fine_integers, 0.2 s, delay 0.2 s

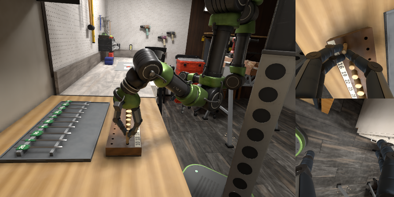R 416 -230 691, 37 -5 -93, 84 -41 36, 126, tips 0 -75 146, 12 74 147, -12 74 147. L 242 550 876, -9 1 -100, 95 30 -8, 0, tips 0 9 145, 12 -11 147, -12 -6 146. Base. Camera -89 927 1177, 53 -78 -34, -81 -58 6
41614,-22958,69123,24090,15471,4273,12610,0,-7486,14559,1151,7369,14672,-1152,7368,14672,24236,54969,87581,-18158,-24660,631,0,0,855,14540,1152,-1134,14723,-1151,-555,14566,0,0,0

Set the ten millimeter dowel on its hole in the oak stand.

41599,-22965,69129,24097,15470,4291,12610,0,-7483,14560,1151,7361,14675,-1152,7361,14675,24182,55000,87039,-18136,-24642,726,0,0,455,14346,1152,-631,14583,-1151,-568,14553,0,0,0
